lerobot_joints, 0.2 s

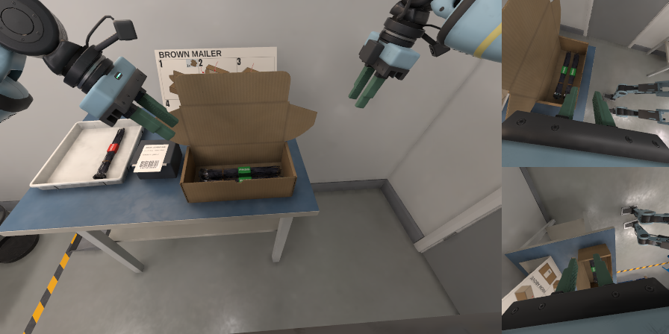R joints 130 38 -93 64 -72 94 -63, 621 -286 270, -1 21 -98, -100 0 0, 30. L joints 110 44 -64 98 110 -80 -35, 522 130 283, 0 -62 -79, -100 -1 0, 29. Torso joints 403. Base. Camera 193 -5 526, 66 -4 -75, -7 -100 0
{"right_j1.pos": 130.5, "right_j2.pos": 38.2, "right_j3.pos": -93.0, "right_j4.pos": 63.5, "right_j5.pos": -71.6, "right_j6.pos": 94.4, "right_j7.pos": -63.2, "right_grip.pos": 27, "left_j1.pos": 109.6, "left_j2.pos": 44.4, "left_j3.pos": -63.8, "left_j4.pos": 98.0, "left_j5.pos": 110.0, "left_j6.pos": -80.4, "left_j7.pos": -35.3, "left_grip.pos": 27, "t1.pos": 403.4, "forward.pos": 0.0, "left.pos": 0.0, "turn_left.pos": 0.0}

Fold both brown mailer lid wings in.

{"right_j1.pos": 127.1, "right_j2.pos": 33.2, "right_j3.pos": -91.1, "right_j4.pos": 55.1, "right_j5.pos": -69.4, "right_j6.pos": 92.3, "right_j7.pos": -66.5, "right_grip.pos": 27, "left_j1.pos": 109.3, "left_j2.pos": 44.7, "left_j3.pos": -62.6, "left_j4.pos": 89.6, "left_j5.pos": 111.2, "left_j6.pos": -84.4, "left_j7.pos": -43.2, "left_grip.pos": 27, "t1.pos": 403.4, "forward.pos": -0.2, "left.pos": -0.2, "turn_left.pos": 0.0}
